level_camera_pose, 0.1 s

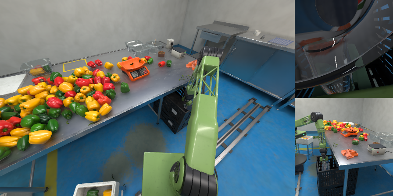R 481 982 778, 15 98 13, 57 2 -82, 21. Base. Camera 1449, 0 73 68, 100 0 0
R620746445515598513557502418021 B500500500

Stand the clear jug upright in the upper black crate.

R620753446516598512556501417001
